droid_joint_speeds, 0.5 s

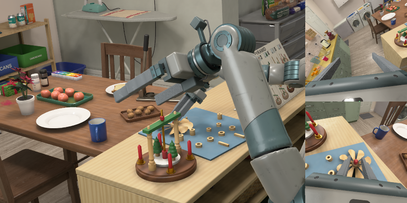R joints 50 37 -42 69 -104 55 -33, 826 -287 60, 52 48 -71, 68 -73 0, 41. L joints -9 74 65 129 -98 91 0, 460 554 491, 86 1 -52, -21 -91 -36, 128. Torso joints 745. Base. Camera -105 1473 876, 47 -81 -35, -88 -47 -9

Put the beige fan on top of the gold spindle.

[0.01, 0.00, 0.00, 0.00, 0.00, 0.01, 0.01, 0.99, 0.00, 0.00, 0.00, 0.00, 0.00, 0.00, 0.00, 0.00, 0.000, 0.000, 0.000, 0.000]
